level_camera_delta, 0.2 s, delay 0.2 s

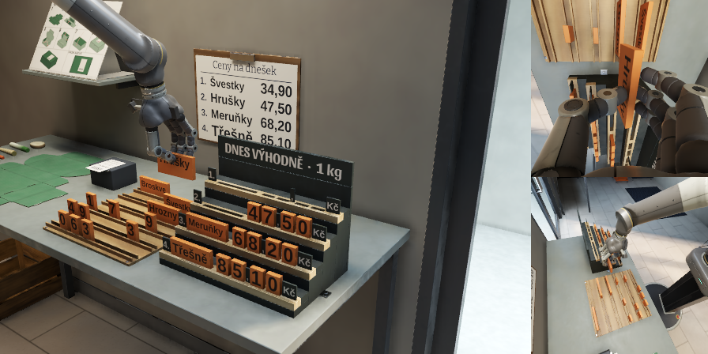R -249 429 1330, 14 98 16, 56 -21 80, 8, tips 0 0 170, 30 39 178, 0 31 179, -30 37 178. Camera 1517, 0 34 94, 100 0 0

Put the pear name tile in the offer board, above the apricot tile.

R559486441499500497492t500502499i500500501m500498499r500500500
